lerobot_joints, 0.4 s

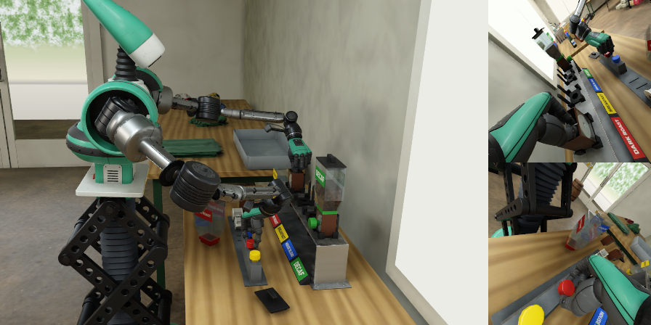R joints 60 47 -81 89 106 -70 -89, 394 -134 827, 0 -1 -100, -51 86 -1, 15, tips 15 25 124, 15 66 126, 7 44 69, -10 41 61, -21 40 55. L joints 74 29 -67 41 112 -75 -80, 611 189 937, 1 -10 -99, -14 99 -10, 0, tips 14 -36 125, 17 -51 126, 7 -45 65, -10 -41 58, -22 -40 53. Torso joints 316. Base. Camera 196 -1385 1484, 13 95 -30, 99 -13 2
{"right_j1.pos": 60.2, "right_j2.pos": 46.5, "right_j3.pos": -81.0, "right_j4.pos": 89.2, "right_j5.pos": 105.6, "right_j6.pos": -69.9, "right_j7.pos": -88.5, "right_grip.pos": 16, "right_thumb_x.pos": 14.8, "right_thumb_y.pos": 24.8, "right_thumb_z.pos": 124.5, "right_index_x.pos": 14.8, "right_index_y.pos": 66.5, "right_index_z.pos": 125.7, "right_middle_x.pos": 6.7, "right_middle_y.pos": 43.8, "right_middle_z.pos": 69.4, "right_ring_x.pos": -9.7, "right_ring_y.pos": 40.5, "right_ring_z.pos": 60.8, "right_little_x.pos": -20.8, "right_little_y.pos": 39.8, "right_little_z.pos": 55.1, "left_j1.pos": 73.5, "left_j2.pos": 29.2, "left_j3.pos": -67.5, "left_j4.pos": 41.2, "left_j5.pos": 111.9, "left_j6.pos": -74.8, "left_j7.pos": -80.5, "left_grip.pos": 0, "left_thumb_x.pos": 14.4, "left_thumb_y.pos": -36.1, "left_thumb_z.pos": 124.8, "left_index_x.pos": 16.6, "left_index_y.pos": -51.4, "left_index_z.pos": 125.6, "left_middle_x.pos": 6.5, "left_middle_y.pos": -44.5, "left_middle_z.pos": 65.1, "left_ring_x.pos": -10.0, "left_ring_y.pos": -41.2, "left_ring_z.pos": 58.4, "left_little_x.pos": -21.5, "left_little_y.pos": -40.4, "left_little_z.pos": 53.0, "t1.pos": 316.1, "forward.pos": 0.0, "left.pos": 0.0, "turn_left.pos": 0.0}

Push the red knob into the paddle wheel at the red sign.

{"right_j1.pos": 60.3, "right_j2.pos": 46.5, "right_j3.pos": -81.0, "right_j4.pos": 89.1, "right_j5.pos": 105.6, "right_j6.pos": -69.9, "right_j7.pos": -88.5, "right_grip.pos": 1, "right_thumb_x.pos": 15.2, "right_thumb_y.pos": 34.2, "right_thumb_z.pos": 122.7, "right_index_x.pos": 15.9, "right_index_y.pos": 57.6, "right_index_z.pos": 123.7, "right_middle_x.pos": 6.7, "right_middle_y.pos": 43.9, "right_middle_z.pos": 64.8, "right_ring_x.pos": -9.7, "right_ring_y.pos": 41.5, "right_ring_z.pos": 59.1, "right_little_x.pos": -20.8, "right_little_y.pos": 40.7, "right_little_z.pos": 53.3, "left_j1.pos": 73.6, "left_j2.pos": 29.2, "left_j3.pos": -67.5, "left_j4.pos": 41.0, "left_j5.pos": 111.9, "left_j6.pos": -74.8, "left_j7.pos": -80.6, "left_grip.pos": 5, "left_thumb_x.pos": 14.9, "left_thumb_y.pos": -33.1, "left_thumb_z.pos": 124.3, "left_index_x.pos": 15.7, "left_index_y.pos": -59.5, "left_index_z.pos": 125.1, "left_middle_x.pos": 6.6, "left_middle_y.pos": -43.5, "left_middle_z.pos": 71.2, "left_ring_x.pos": -10.0, "left_ring_y.pos": -41.2, "left_ring_z.pos": 60.9, "left_little_x.pos": -21.6, "left_little_y.pos": -40.4, "left_little_z.pos": 55.2, "t1.pos": 316.1, "forward.pos": 0.2, "left.pos": 0.1, "turn_left.pos": 0.0}
